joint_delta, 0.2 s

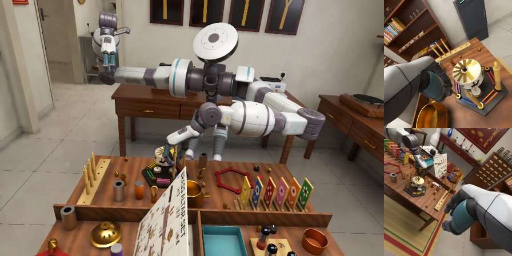R joints 9 80 82 125 108 -103 13, 422 -477 1154, 0 0 -100, 94 34 0, 24, tips 21 35 153, 30 80 155, 6 81 154. L joints 124 38 -83 112 81 -58 13, 699 -49 886, 3 -2 -100, -46 89 -3, 0, tips 23 -51 152, 30 -68 152, 4 -72 153. Torso joints 270. Base. Camera 1547 155 1475, -88 -15 -44, -21 97 8

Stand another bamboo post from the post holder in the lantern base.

Rt501499500i500500500m500500500 L497503500505492506503500t499494498i500502499m501505498
